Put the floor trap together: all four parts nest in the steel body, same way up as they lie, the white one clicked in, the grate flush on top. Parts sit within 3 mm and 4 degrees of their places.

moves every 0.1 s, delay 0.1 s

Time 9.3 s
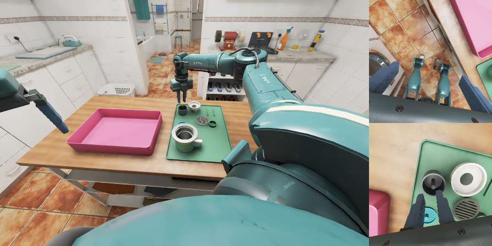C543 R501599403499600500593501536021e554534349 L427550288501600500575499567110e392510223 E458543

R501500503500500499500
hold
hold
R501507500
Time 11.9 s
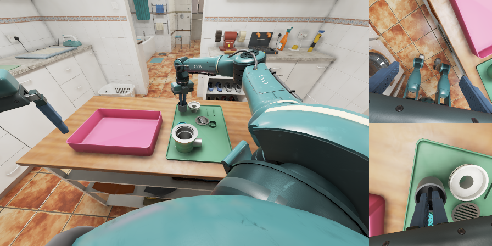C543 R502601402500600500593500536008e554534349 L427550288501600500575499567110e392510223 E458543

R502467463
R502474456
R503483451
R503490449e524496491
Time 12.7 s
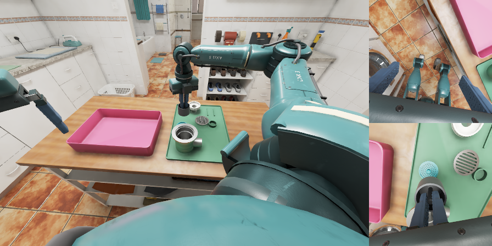C543 R504584367500600501593500536008e575528342 L427550288501600500575499567110e392510223 E458543

R503501450
R503501455
R502501466
R501501479
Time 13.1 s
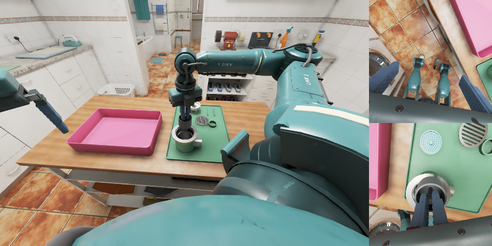C543 R505584346500600501593500536008e580530340 L427550288501600500575499567110e392510223 E458543

R500501490
hold
hold
hold
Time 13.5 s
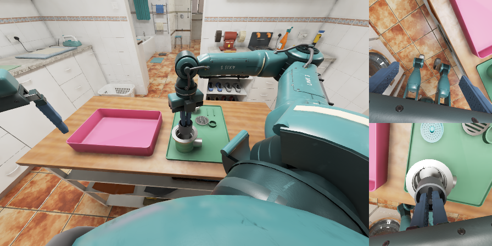C543 R505584341500600500593500536008e580530340 L427550288501600500575499567110e392510223 E458543

R499505501
R498512503
R498522502e496502502
R499529501e496504502
R500533500e497506502
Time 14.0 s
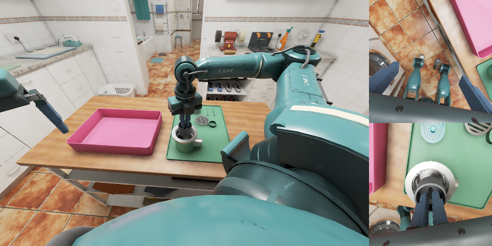C543 R505589341500600500593500536008e579530340 L427550288501600500575499567110e392510223 E458543

R500533500e498506502
R500528500
R500522500
R500517499
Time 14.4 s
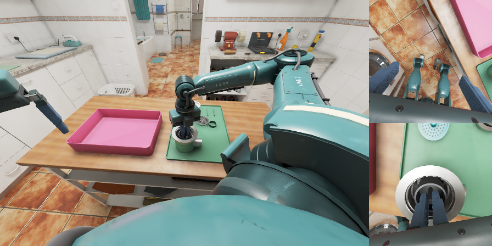C543 R505602342500600500593500536008e578533341 L427550288501600500574499567110e392510223 E458543

R500515499
R500512500
R500508500499500500500
hold
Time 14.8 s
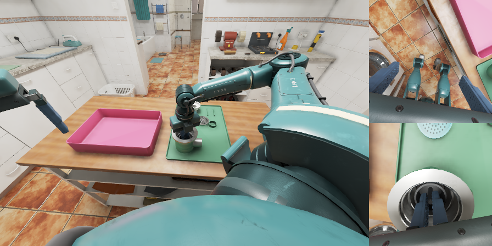C543 R505609342500600500593500536008e577534342 L427550288501600500575499567110e392510223 E458543

hold
hold
R500500500500500500510
hold
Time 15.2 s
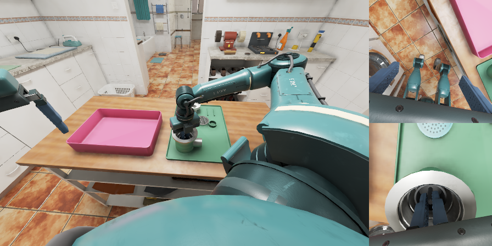C543 R505610342500600500593500536008e577535342 L427550288501600500575499567110e392510223 E458543

hold
hold
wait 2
R500493500
R500484500
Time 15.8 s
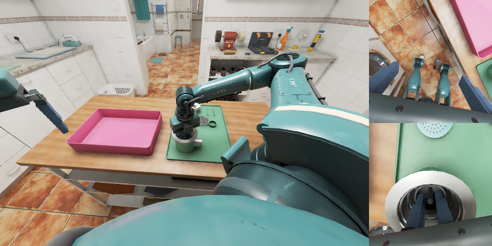C543 R505610342500600500593500536018e577535342 L427550288501600500575499567110e392510223 E458543

R500470500
R501460504
R505464521
R508475539500502499514
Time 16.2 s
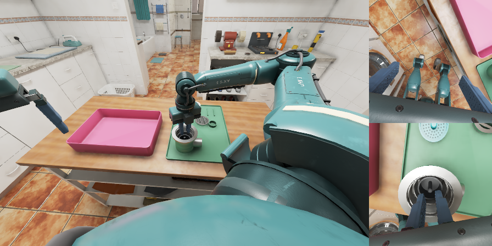C543 R505596343500600500593500537018e579533341 L427550288501600500575499567110e392510224 E458543

R511487550500504499500
R511495553501505500500e499498500
R512501554501506500500e498498501
R512503554501507500500e492497504
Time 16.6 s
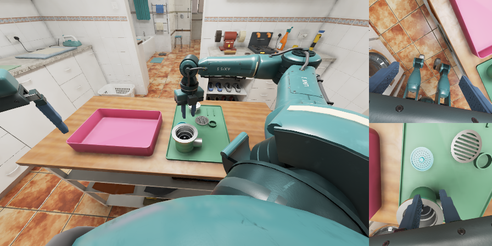C543 R509591363500600500595500531032e581532340 L427550288501600500575499567110e392510223 E458543

R512505554500507500500
R511506554501507500500
R511507553501506499500
R511508553501506499500
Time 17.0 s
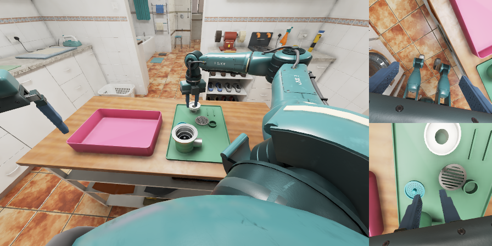C543 R515593386500600500598500521032e576531342 L427550288501600500575499567110e392510223 E458543

R511510552501506500500
R510512547501506500500
R507512533501505500500
R504511519
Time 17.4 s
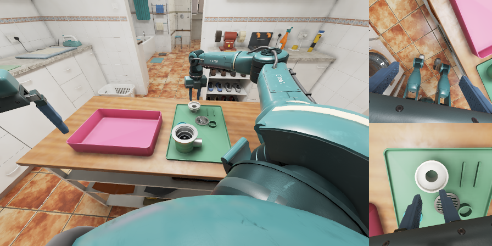C543 R519597406500600499599500513032e566533346 L427550288501600500575499567110e392510223 E458543

R502507508
hold
hold
hold
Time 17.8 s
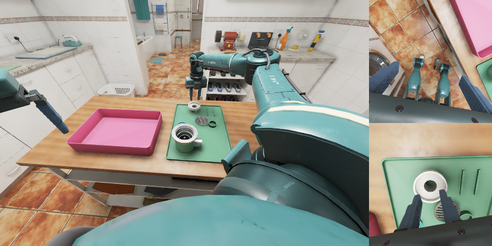C543 R520600409500600500599500512032e562534348 L427550288501600500575499567110e392510223 E458543

R500505501
R500511501
R500516500
R500518500
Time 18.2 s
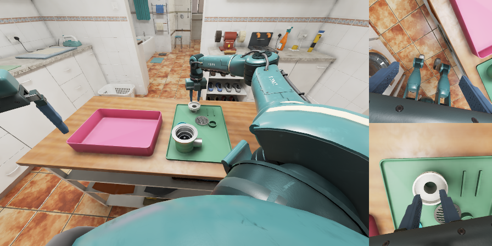C543 R520602409500600500599500512032e562535348 L427550288501600500575499567110e392510223 E458543

R500516500
R500515500
R500512500
R500510500
